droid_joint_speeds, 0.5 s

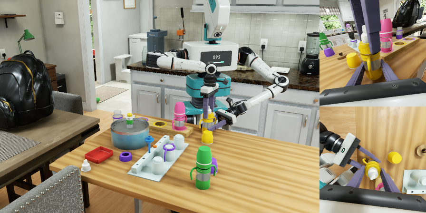R joints 101 39 -101 114 -84 83 31, 403 -141 114, 0 0 -100, 67 -74 0, 58. L joints 63 26 -108 102 -57 -13 -61, 405 -150 35, 26 -92 -27, -96 -27 0, 56. Torso joints 399. Base. Camera 1866 -760 715, -92 22 -33, 23 97 0

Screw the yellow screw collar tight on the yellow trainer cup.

[0.08, -0.01, -0.09, 0.00, 0.04, -0.07, 1.92, 0.61, 0.00, 0.00, 0.00, 0.00, 0.00, 0.00, 0.00, 0.62, -0.001, 0.000, 0.000, 0.000]
